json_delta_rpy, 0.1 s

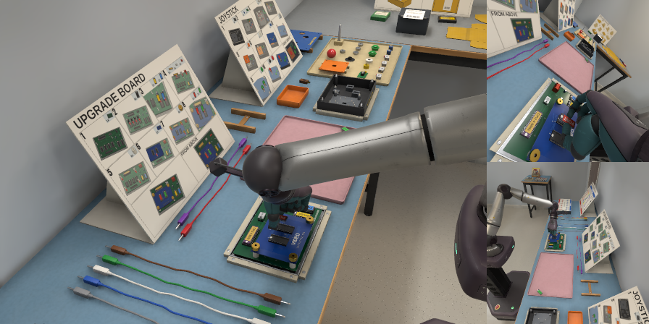R 494 193 59, 0 0 -100, -1 -100 0, 5, tips 18 33 106, 18 60 108, 7 45 63, -10 42 56, -22 42 51. Base. Camera 276 859 693, 33 -75 -57, -92 -39 -3

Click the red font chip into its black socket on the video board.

{"arm": {"position": {"x": -1.6, "y": 4.0, "z": -4.5}, "grip": 0.00}}
